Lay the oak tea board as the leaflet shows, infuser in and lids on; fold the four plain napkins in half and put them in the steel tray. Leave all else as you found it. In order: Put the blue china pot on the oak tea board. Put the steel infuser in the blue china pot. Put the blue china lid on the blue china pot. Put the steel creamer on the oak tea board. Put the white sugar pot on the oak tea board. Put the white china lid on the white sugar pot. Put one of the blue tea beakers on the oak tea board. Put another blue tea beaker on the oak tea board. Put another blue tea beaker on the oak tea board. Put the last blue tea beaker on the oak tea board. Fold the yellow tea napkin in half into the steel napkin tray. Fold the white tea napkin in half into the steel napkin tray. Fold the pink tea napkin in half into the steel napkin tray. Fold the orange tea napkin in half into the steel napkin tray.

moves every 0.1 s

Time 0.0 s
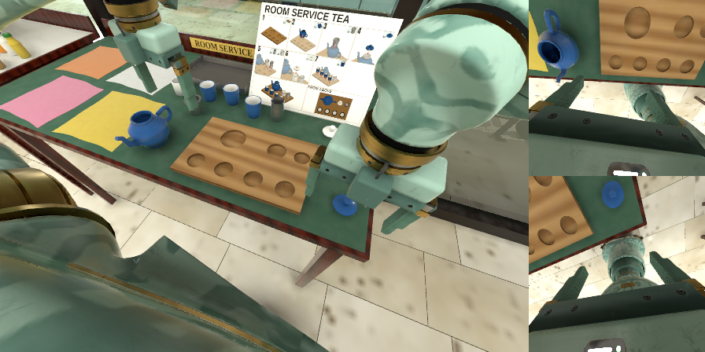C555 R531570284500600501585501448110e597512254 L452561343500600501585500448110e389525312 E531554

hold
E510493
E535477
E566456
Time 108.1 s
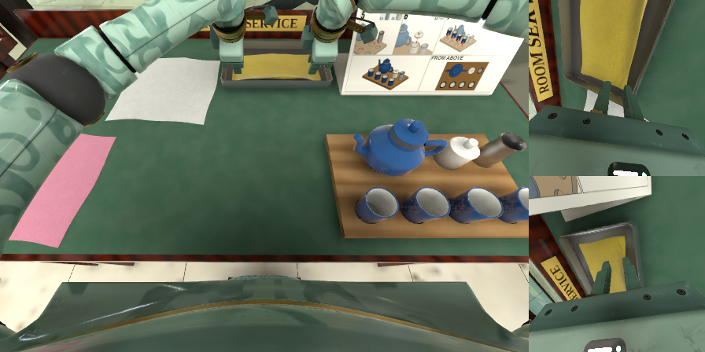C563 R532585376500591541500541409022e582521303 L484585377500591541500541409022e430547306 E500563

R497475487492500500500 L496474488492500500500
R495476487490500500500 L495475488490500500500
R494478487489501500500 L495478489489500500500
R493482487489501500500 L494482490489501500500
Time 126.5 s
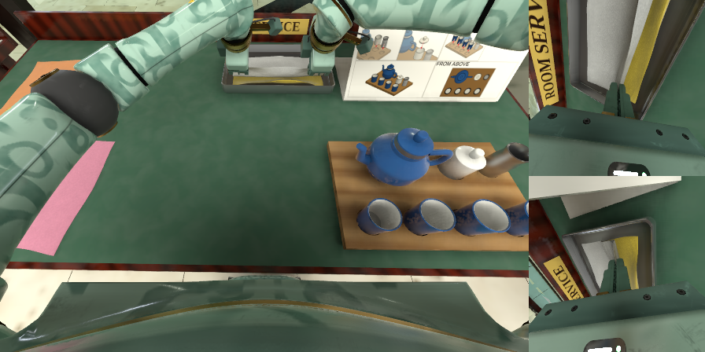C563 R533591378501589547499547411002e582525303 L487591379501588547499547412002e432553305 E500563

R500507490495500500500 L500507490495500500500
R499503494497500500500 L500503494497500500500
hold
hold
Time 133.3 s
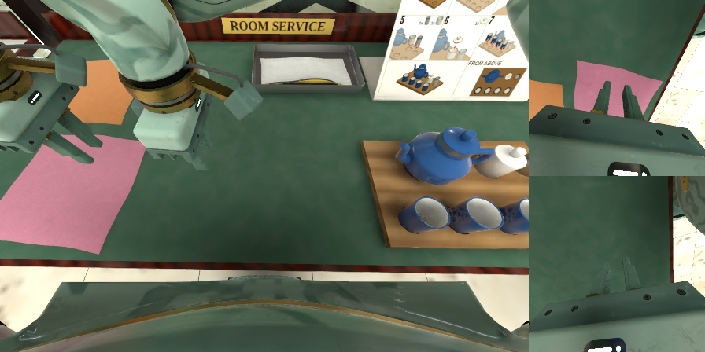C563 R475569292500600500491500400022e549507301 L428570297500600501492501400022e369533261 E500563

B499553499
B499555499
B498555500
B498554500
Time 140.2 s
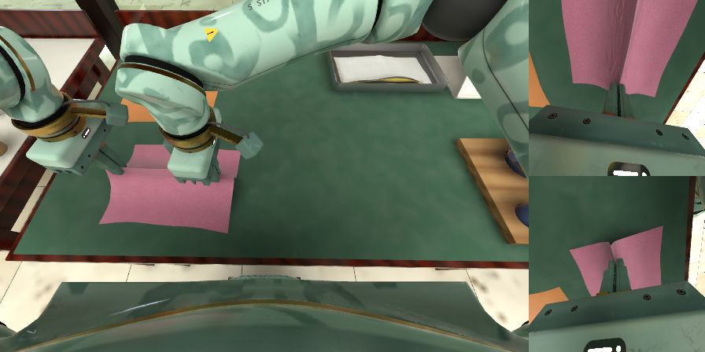C563 R475586294500600500489500401002e545516303 L428587299500600500489500401002e367540259 E500563

R500469500 L501469500
R500469500 L501470500
R500469500 L500470500
R501470500 L501471500
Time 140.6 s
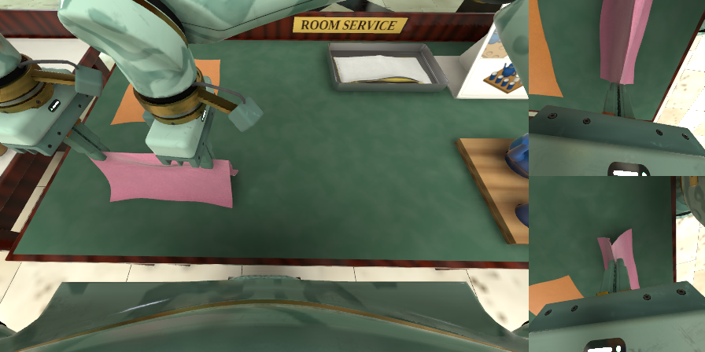C563 R475573294500600500489500401002e546508301 L428573299500600500489500401002e367535262 E500563

R502471501 L502472501
R505475505 L504475504
R508480508 L506478507
R511485513502500499500 L510483510502499500500
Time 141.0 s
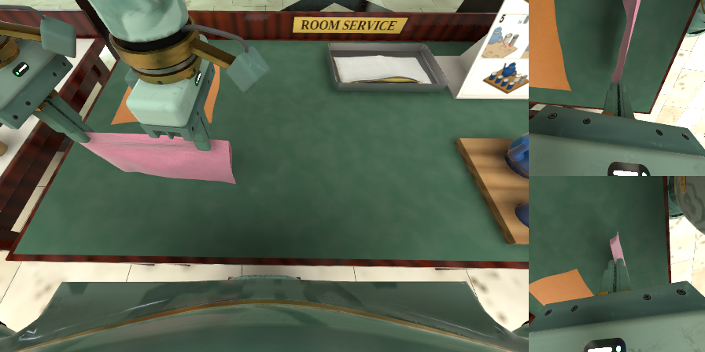C563 R476563295500600500489500401002e549502299 L429564300500600499489499401002e369529266 E500563

R514489517503499499500 L513488514504498500500
R517493520504499499500 L516492517504499500500
R520496522504499500500 L518495521504499500500
R521498523505499500500 L520497523505499500500
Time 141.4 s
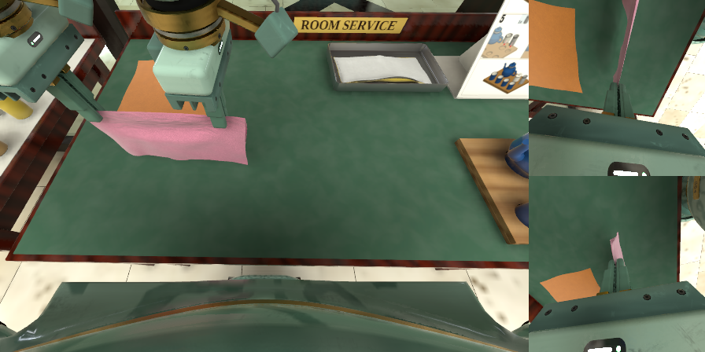C563 R484558304500600505491505401002e556499299 L436559308500600504491504401002e375527274 E500563

R522499524505499499500 L521499523505499500500
R521499524504499499500 L521499522505499500500
R521498524504499499500 L520499522505499500500
R521498524504499500500 L520499523505499500500
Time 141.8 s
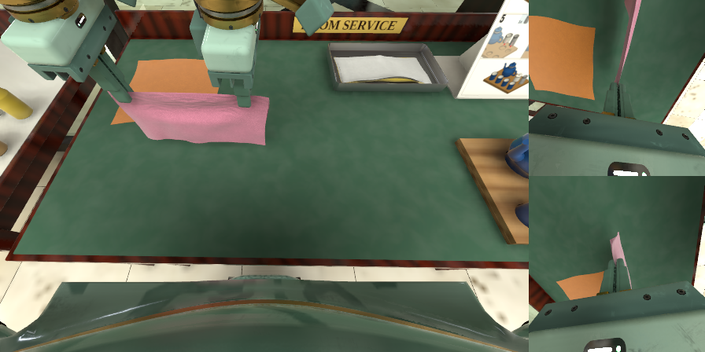C563 R493558314501599512492512401002e564498298 L445558317500599511492511401002e382527283 E500563

R521498523504499500500 L521499523505499500500
R521498523505499499500 L521499523505499500500
R521498524505499499500 L521499522505499500500
R521498524504499500500 L520498522505498500500
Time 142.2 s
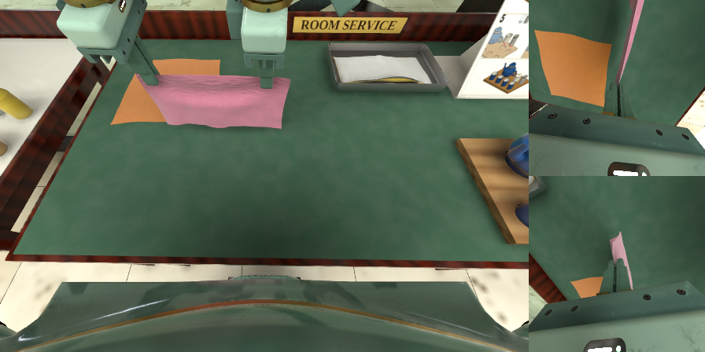C563 R502557325501598518494518402002e571498297 L454558327500599517494517402002e391527291 E500563

R521498523504499500500 L520498523505498499500e521506516
R521498523505499499500 L521499523505499499500
R521498524505499499500 L521499523505499500500
R521498524504499500500 L520498522505499500500
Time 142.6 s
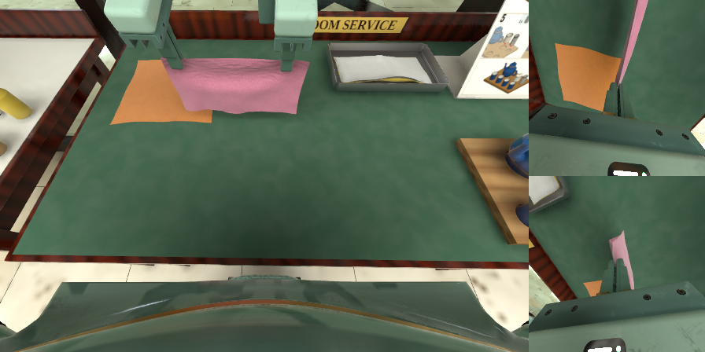C563 R511557335501597524496524403002e578498296 L463557337500597523496523403002e400528297 E500563

R521498523504499500500 L521498522505499500500
R520498523504499499500 L520499522505499500500
R520498522504499499500 L519499522504499500500
R518498520504499500500 L517499520504499500500
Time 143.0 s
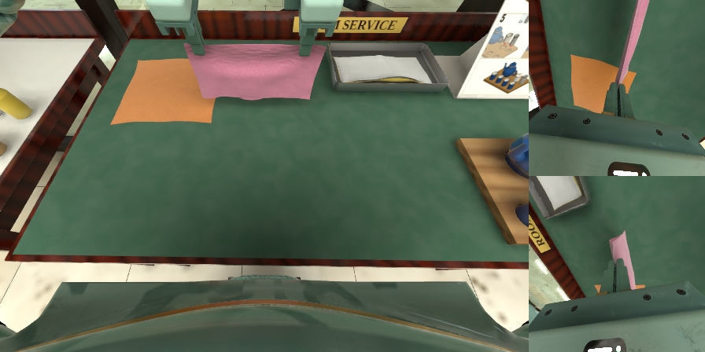C563 R519556345501596529497529404002e583499295 L472556346500596528498528404002e410529302 E500563

R516498517504499500500 L515499517504499500500
R513498514503499500500 L512499514504500499500e515507505
R510498512503499499500 L510499511503500499500e513507504
R506499508 L506499507e509504503
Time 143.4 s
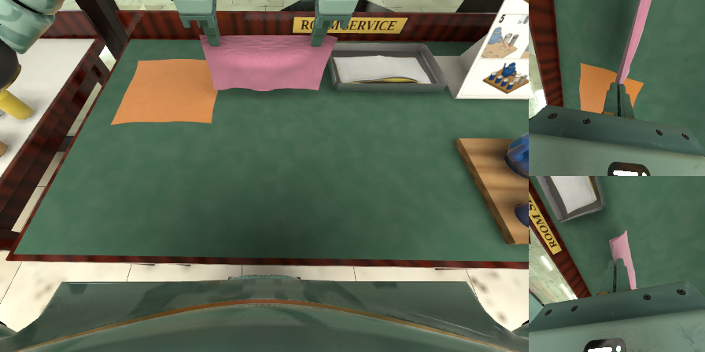C563 R525556352501594534499534406002e586500295 L478556352501595533498533405002e417531304 E500563

hold
hold
hold
hold
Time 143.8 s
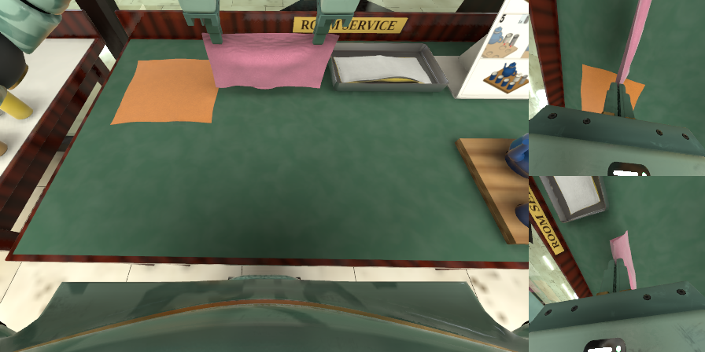C563 R526556353501594534499534406002e586500295 L478556353501594533499533406002e418532305 E500563

R501499499
hold
hold
B500499500
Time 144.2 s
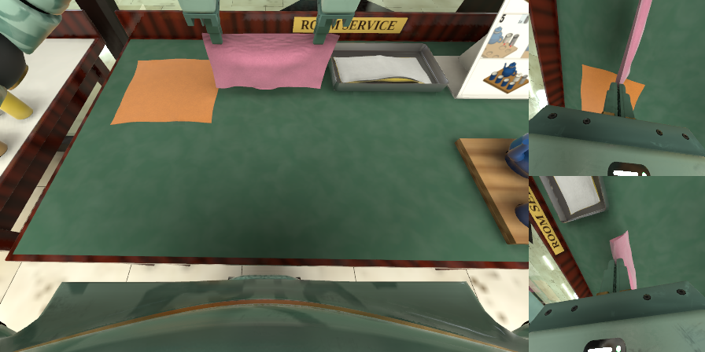C563 R526556353501594534499534406002e586500294 L478556353501594533499533406002e418532305 E500563

B500494500
B500484500
R502500499500500501500 B500473500
B500463500
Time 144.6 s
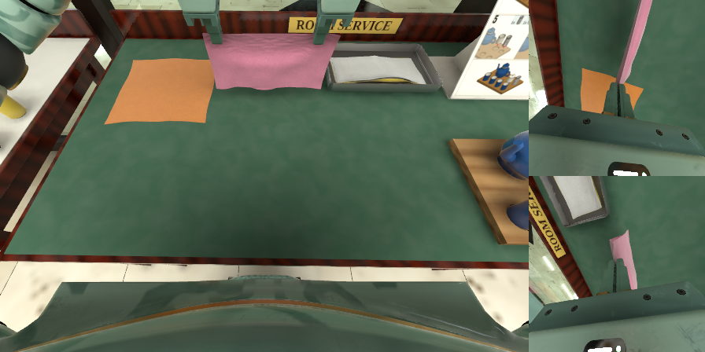C563 R526556353501594534499534406002e589501294 L478556353501594533499533406002e420532305 E500563

B500454500
B500447500
B500442499
R501499500 B500438499
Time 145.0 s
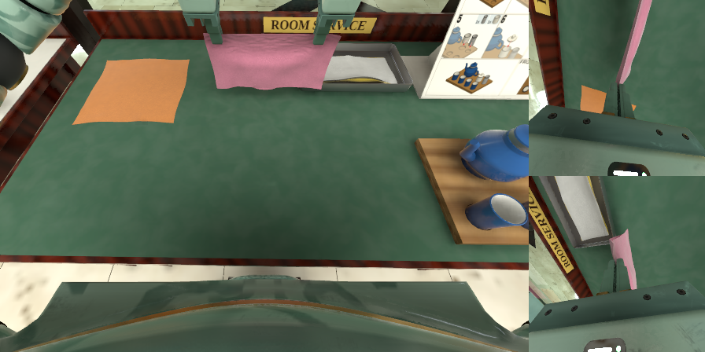C563 R526556352500594534499534406002e587501294 L478556353501594533499533406002e418532305 E500563

B500436499
B500436500
B501439500
B501443500
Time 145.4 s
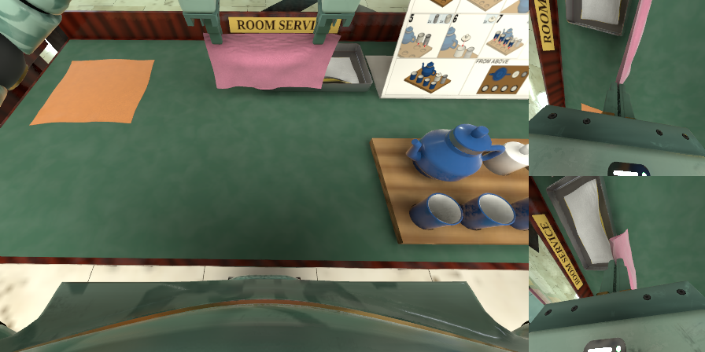C563 R526556353500594534499534406002e586501295 L478556353500594533499533406002e417532305 E500563

B500449499
B500456499
B500465499
B500475500
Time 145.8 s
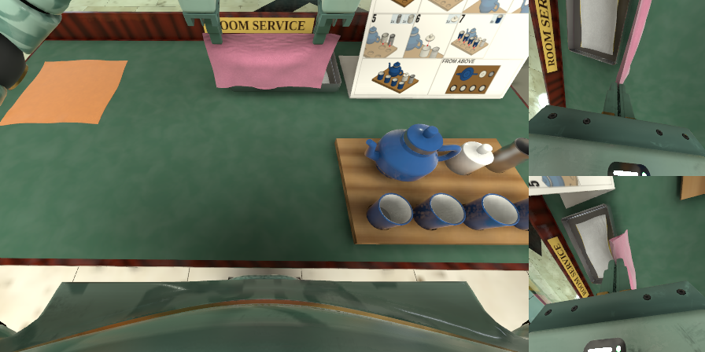C563 R526556353500594534499534406002e586501295 L478556353500594533499533406002e417532305 E500563

B500487500
hold
hold
hold
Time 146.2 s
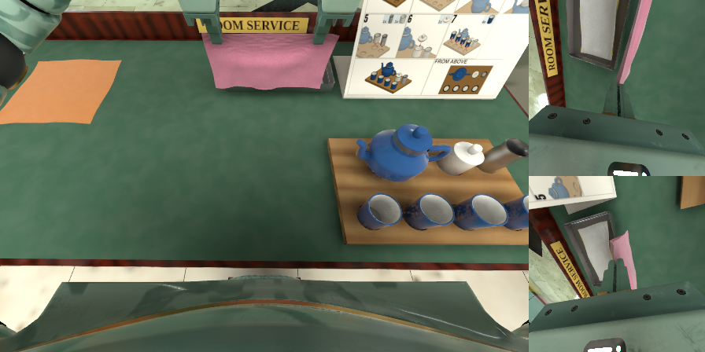C563 R526556353500594534499534406002e587501294 L478556353501594533499533406002e418532305 E500563

hold
hold
hold
hold
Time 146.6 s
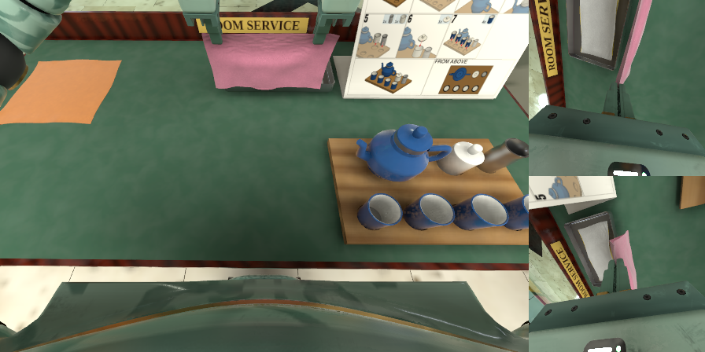C563 R526556353500594534499534406002e586501294 L478556353501594533499533406002e418532305 E500563

hold
hold
R502499507502500500500 L501499507502500500500
R503498516505500500500 L503498516505500500500
R505498524507500500500 L505498524508500500500
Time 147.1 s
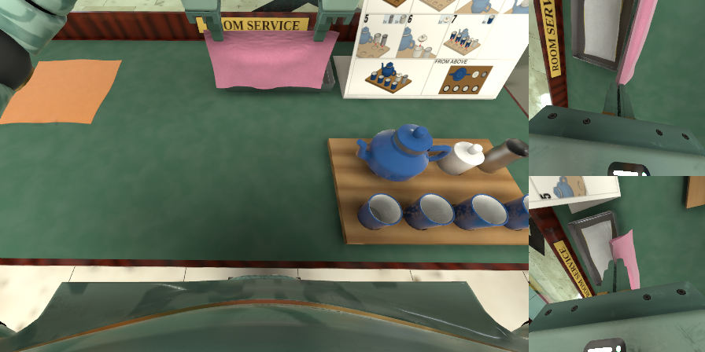C563 R526555356500593537499537407002e586501295 L479556356501593536499536407002e419533305 E500563

R507498529509500499500 L506498529509500500500
R507498532510500499500 L507496533510500500500
R507497534511500500500 L507496534511500500500
R508497536511500500500 L507496535512500500500
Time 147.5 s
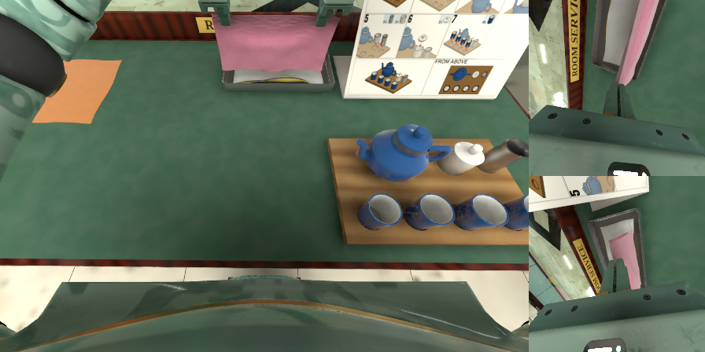C563 R529555369501587549499549413002e585504296 L482555370501588548499548412002e426536306 E500563

R507497536511499500500 L507496536512500500500
R506497535511499500500 L506497536512500501500
R505498535511500500500 L505498535512500500500
R504499536511500500500 L503499535512500500500
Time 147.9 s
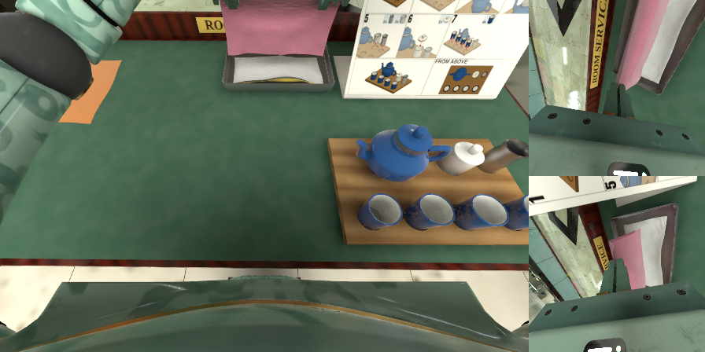C563 R532554385500579561499561421002e582508299 L485554385501579561499561421002e433538307 E500563

R501501536511500499500 L501500536511500500500
R501501536511500499500 L500500536511500500500
R500502534511500500500 L500501535511500500500
R500506528509500500500 L500505529510500500500
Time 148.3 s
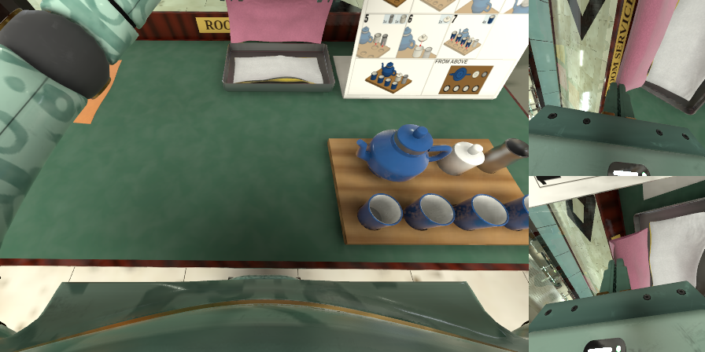C563 R533555400501569572499572431002e576514303 L485555400501570572500572430002e440537307 E500563

R500510522507500500500 L499510522508500500500
R500515512 L499516512
R500519504 L500519505501500500500
R500519500500500500500 L500519500
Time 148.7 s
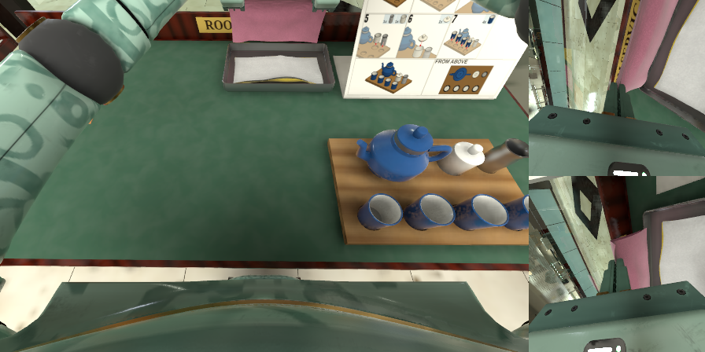C563 R533561406501565576499576435002e573520304 L485561407501565576500576435002e443540307 E500563

R500515498 L500516498
R500509498 L499509498
hold
L500499499
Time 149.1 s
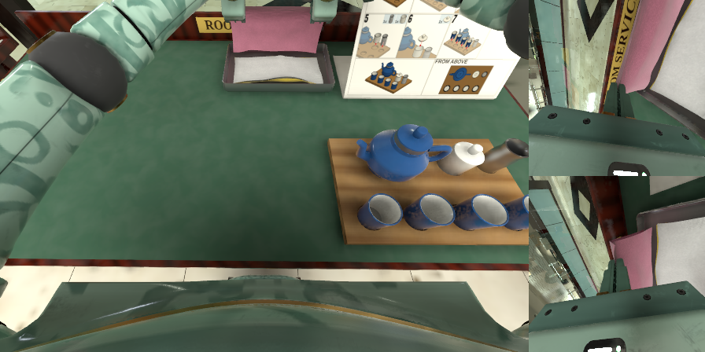C563 R533566406501565576499576435002e573523305 L485566406501565576500576435002e442542307 E500563

hold
hold
hold
hold
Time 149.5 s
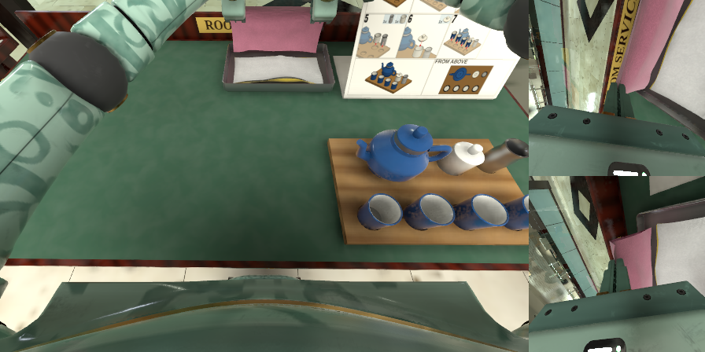C563 R533566406501565576499576435002e573523305 L485566406501565576500576435002e442542307 E500563

hold
hold
hold
hold
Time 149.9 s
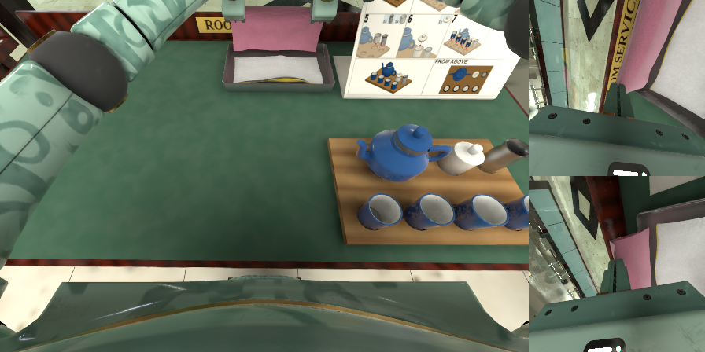C563 R533566406501565576499576435002e573523305 L485566406501565576500576435002e442542307 E500563

hold
hold
hold
hold
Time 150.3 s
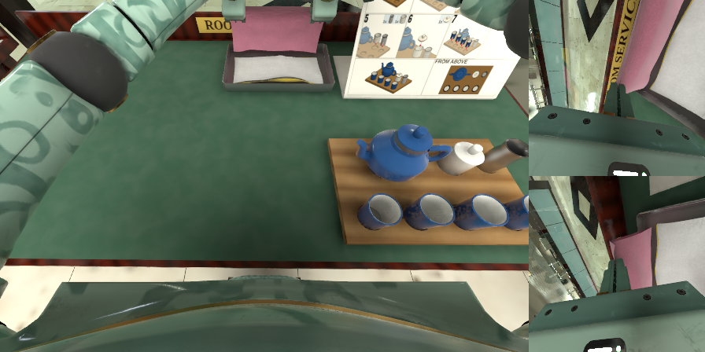C563 R533566406501565576499576435002e573523305 L485566406501565576500576435002e442542307 E500563

hold
hold
R500503496499500500500 L500503496498500501500
R500507492497500500500 L500507492497500501500
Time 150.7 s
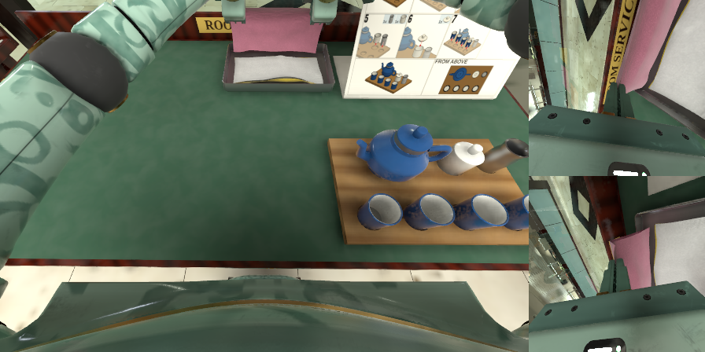C563 R533567405501566575499575434002e573523305 L485567405501567575499575433002e442542307 E500563

R501511488496500500500 L500511488496500500500
R501513486496500500500 L499514486496500500500
R501515484495500500500 L500516484495500500500
R501516483494500500500 L500516483494500500500
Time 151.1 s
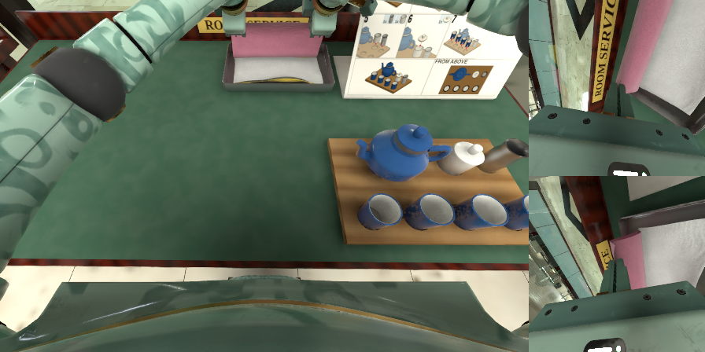C563 R533573399500571570500570429002e576523304 L485573399501571570499570429002e439546306 E500563

R501516482494501500500 L499516482494499500500
R500516482493501500500 L499516482493499501500
R500516482493500500500 L499516482492500501500
R501516481492500500500 L499516481492500500500e494505499
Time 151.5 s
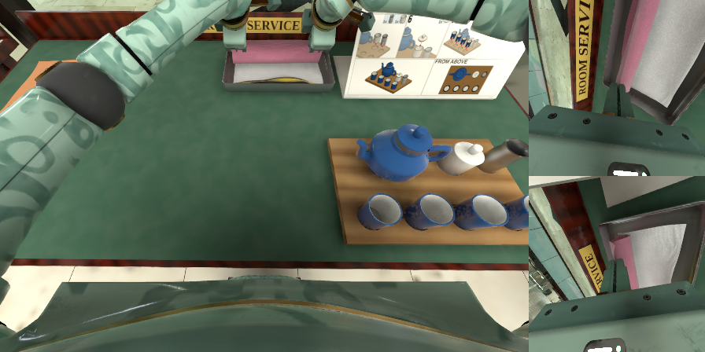C563 R533580392500578563499563422002e579524304 L485580392500578562499562422002e436550306 E500563

R501516480492500500500 L499515481492500500500
R501515480491500499500 L499515481492500500500
R501514481491500499500 L499515481491500500500
R501514481491500500500 L499515481491499500500
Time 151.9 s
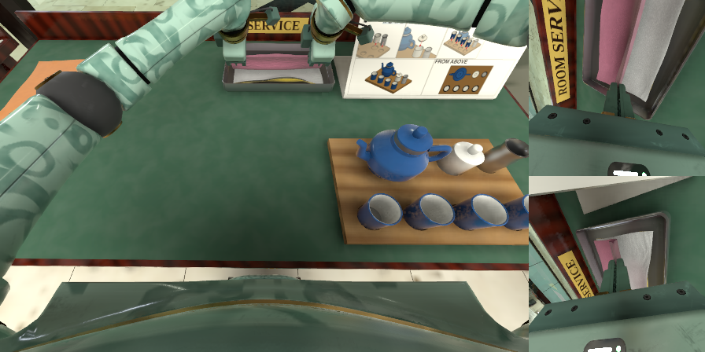C563 R533587384500585553500553415002e581524303 L485587384501585553499553415002e434553305 E500563

R501512483492500500500 L499512483491499501500
R501510485492501500500 L499511485492500501500
R501508487493501500500 L499509487494500500500
R501507490495500500500 L499507490495500500500
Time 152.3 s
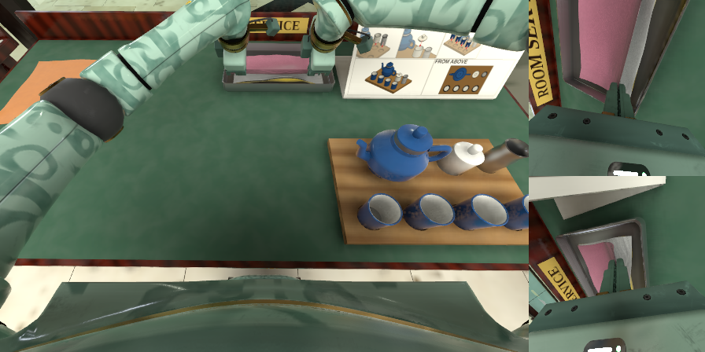C563 R533591378500590543499543410002e582525303 L485592378501590544499544410002e433555304 E500563

R501503494 L499503494
R501500498499500499500
hold
hold
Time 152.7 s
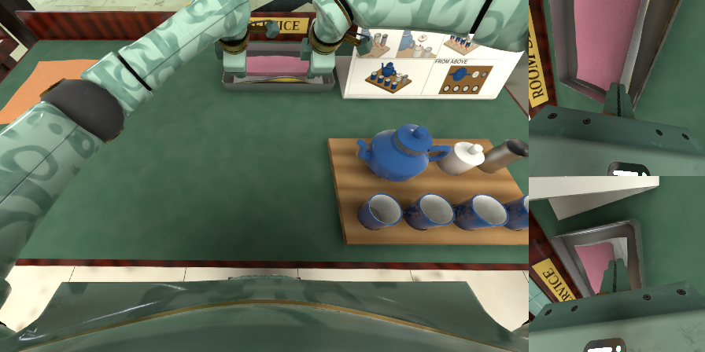C563 R533592377500591542500542409002e582526303 L485592377501591542499542409002e433556304 E500563

hold
R501499500500500500520 L500499500500500500520
hold
hold
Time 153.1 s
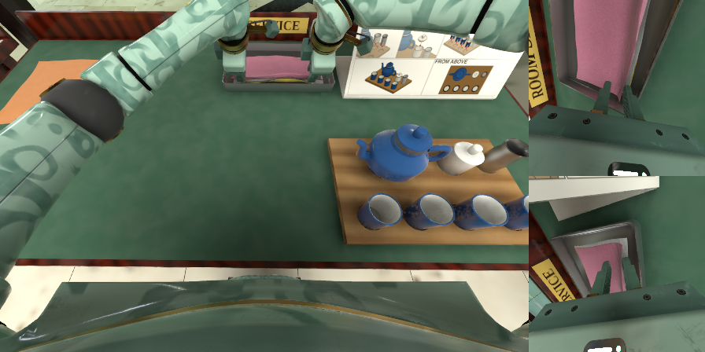C563 R533592377500591542500542409022e582526303 L485592377501591542499542409022e433556304 E500563

hold
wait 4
R500493498 L500493497
R500486495501501500500 L500486495500499500500
R499479492 L500479492
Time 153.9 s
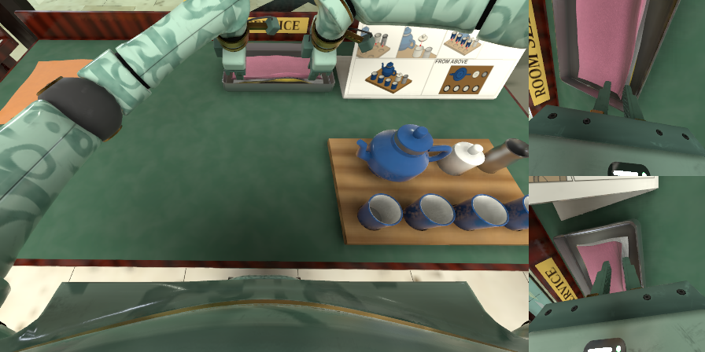C563 R533591376500591542499542409022e582524303 L485591376501591542499542409022e433555304 E500563

R498476490500500500500 L499475491
R496473489495500500500 L497473489496500500500
R494472488490500500500 L495473488491500500500
R492473488487500500500 L492474488487499500500
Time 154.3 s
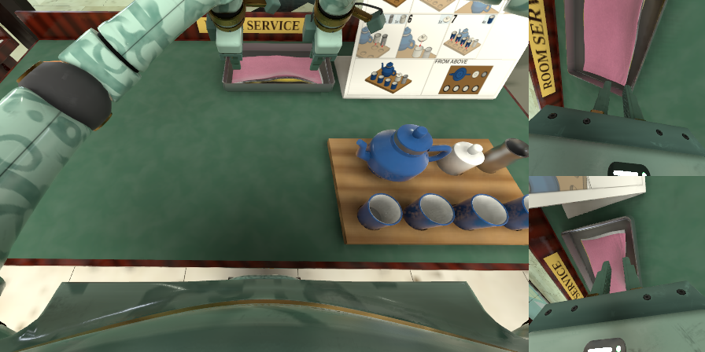C563 R532580372501592538499538408022e582517302 L484580373500592538499538408022e431549306 E500563

R490476489486500500500 L489476488485499500500
R487482490485500500500 L487480489485499500500
R484488491486499500500 L486486491486499500500
R484492494487499500500 L486492492487499500500
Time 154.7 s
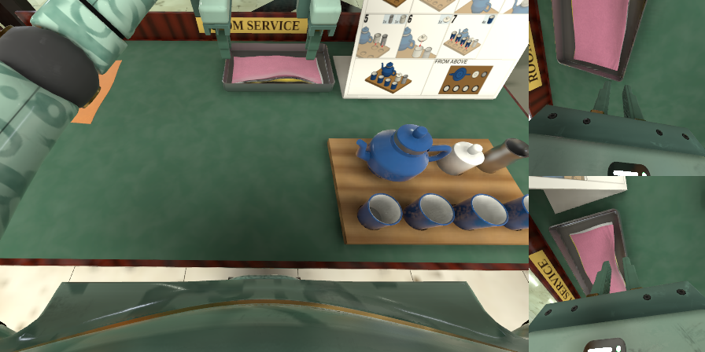C563 R526571368500599516499516401022e572513303 L478571368500599516501516401022e433540307 E500563

R486495496489499500500 L486496494488499500500
R488498496491499500500 L488497495490499500500
R490498497493499500500 L491497496493499500500
R494498498496500500500 L495498497
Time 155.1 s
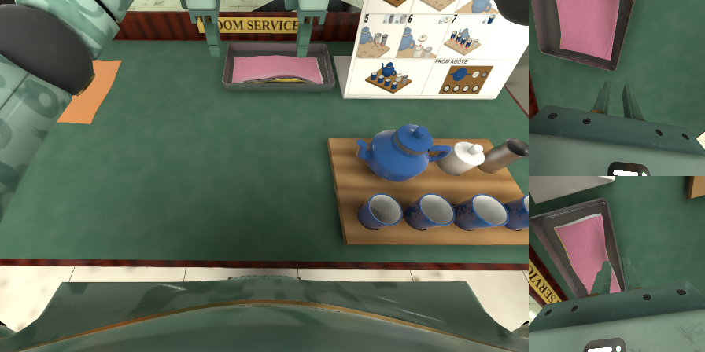C563 R521570366500600502501502400022e560514304 L473570366500600501502501400022e434536307 E500563

L498499498499500500500
R501500499500500500500
hold
L500499500
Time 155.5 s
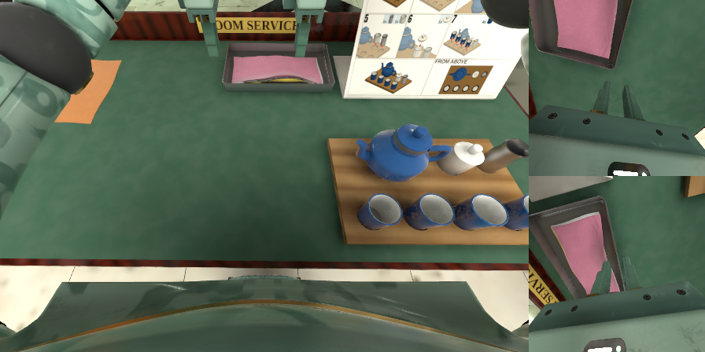C563 R520570366500600500501500400022e559515305 L473570365500600500502500400022e434535307 E500563

hold
B500502500
B500507500
B500514500
B500521500
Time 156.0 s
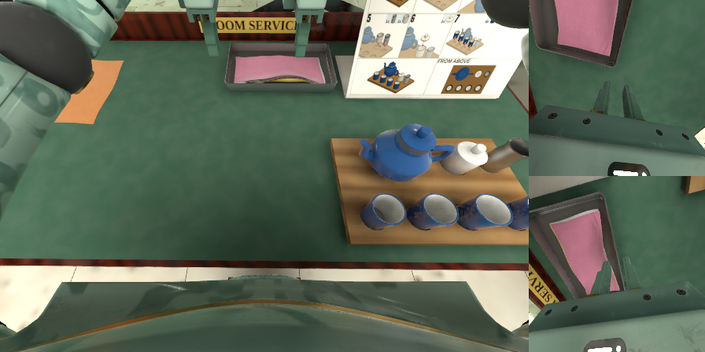C563 R520570366499600500501500400022e559515305 L473570366500600500502500400022e434535307 E500563

B500529500
B500536500
B501543500
B501548500
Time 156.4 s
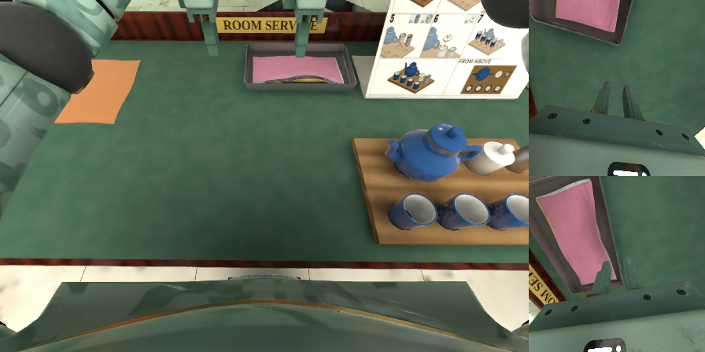C563 R520570366499600500501500400022e559515305 L473570366500600500502500400022e434535308 E500563

B500554500
B500558500
B500562500
B500566501
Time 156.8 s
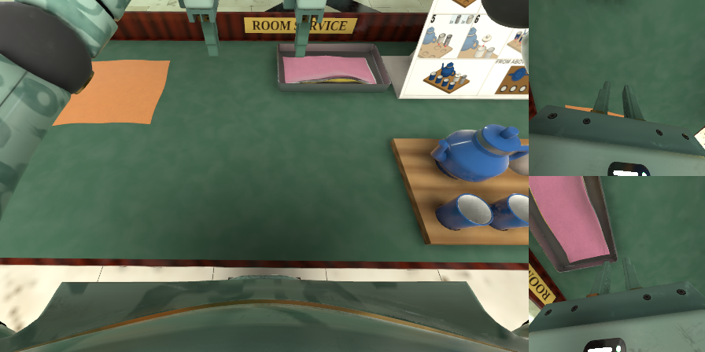C563 R520570366500600500501500400022e559515305 L473570366500600500502500400022e434535308 E500563

B501568500
B501570500
B500571500
B500571500
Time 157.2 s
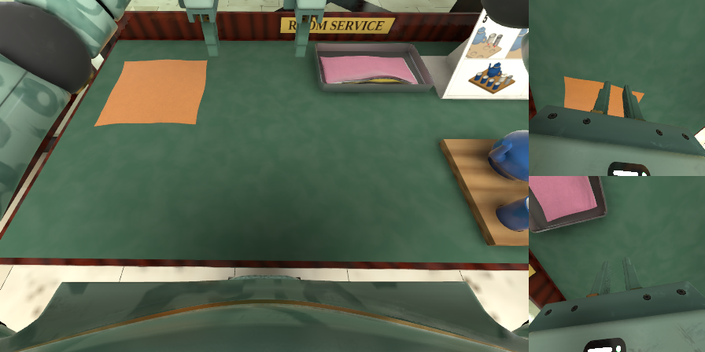C563 R520570366500600500501500400022e559515304 L473570365500600500502500400022e434535307 E500563

B501570501
B501568501
B500566500
B500563500
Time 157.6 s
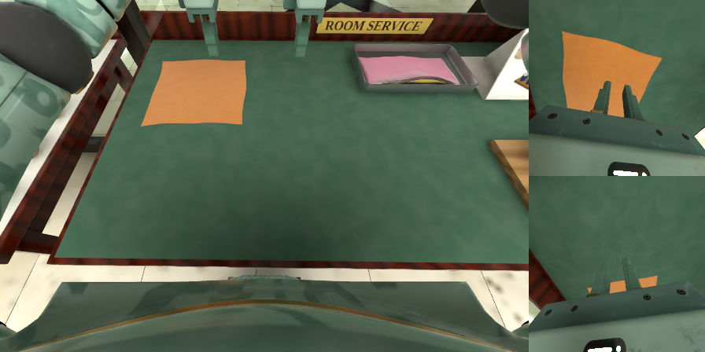C563 R520570366500600500501500400022e559515304 L473570365500600500502500400022e434535307 E500563

B500558500
B501554500
B501549500
B500543500
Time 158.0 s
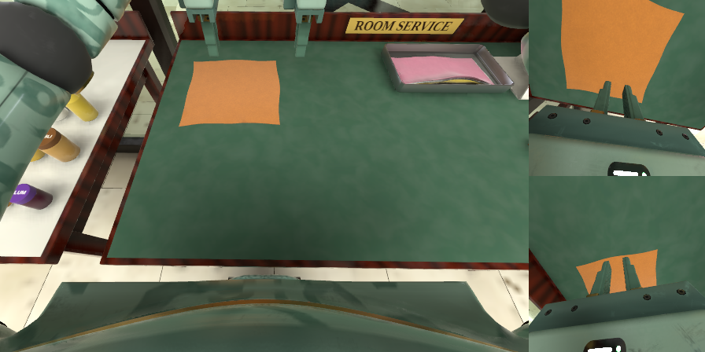C563 R520570366500600500501500400022e559515304 L473570366500600500502500400022e434535307 E500563

B500536501
B500529500
B500522500
B500515500
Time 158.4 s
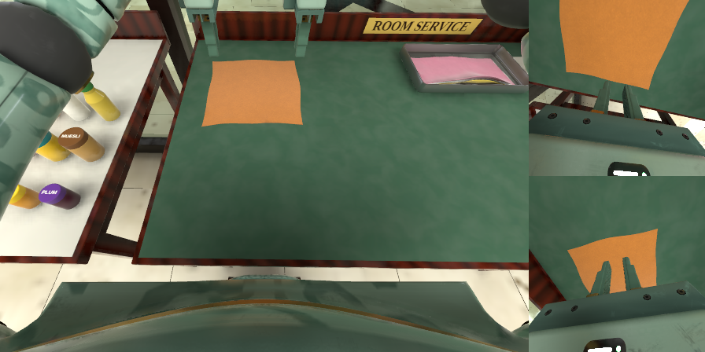C563 R520570366500600500501500400022e559515304 L473570366500600500502500400022e435535307 E500563

hold
hold
hold
hold
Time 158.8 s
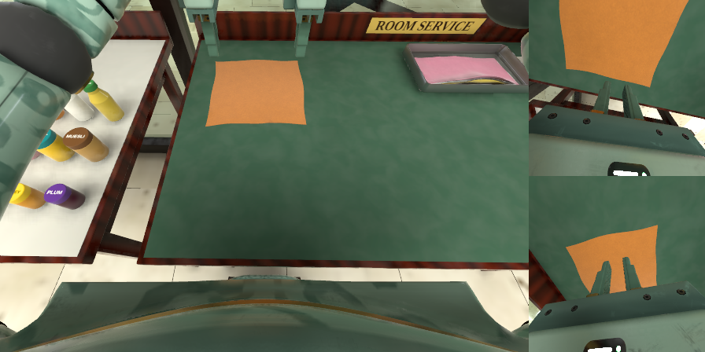C563 R520570366500600500501500400022e559515304 L473570366500600500502500400022e434535307 E500563

hold
hold
hold
R500507501500500500533 L500507500500500500533
